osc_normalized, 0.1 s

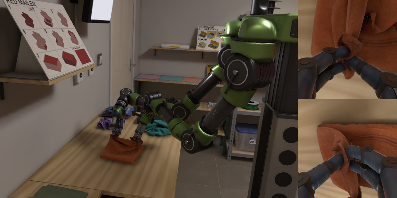R 645 -206 96, 1 45 -89, -21 -87 -44, 1, tips 0 -11 145, 12 7 146, -12 7 147. L 515 -178 94, 33 29 -90, -3 -95 -31, 0, tips 0 6 145, 12 -6 147, -12 -8 146. Base. Camera 266 1129 678, 14 -95 -27, -99 -16 4

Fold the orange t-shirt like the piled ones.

[-0.008, -0.034, -0.044, 0.023, -0.005, 0.003, 1.00, 0.000, 0.000, 0.000, 0.000, 0.000, 0.000, 0.000, 0.000, 0.000, -0.007, -0.036, -0.045, 0.009, -0.005, -0.006, 1.00, 0.000, 0.000, 0.000, 0.000, 0.000, 0.000, 0.000, 0.000, 0.000, 0.000, 0.000, 0.000]
